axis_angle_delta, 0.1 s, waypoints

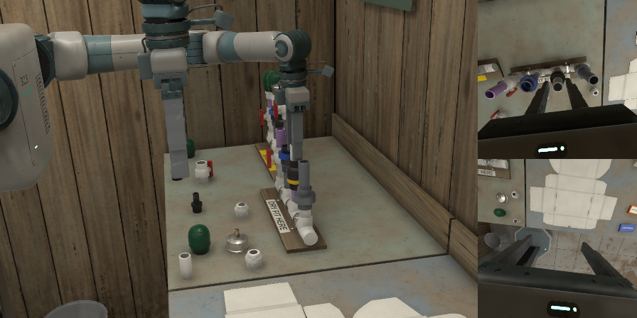R 417 -315 397, 0 0 -100, 0 -100 0, 128. L 691 149 211, 0 0 -100, 3 -100 0, 43. Base. Camera 439 -1114 682, 8 93 -36, 99 -11 -6

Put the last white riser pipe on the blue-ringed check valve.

right position: 0.1 0.0 0.0; rotation: -0.36 -0.85 -0.39 0.1
left position: -0.3 -0.1 3.6; rotation: -0.73 0.67 0.11 0.6
base: 0.0 -0.1 0.0
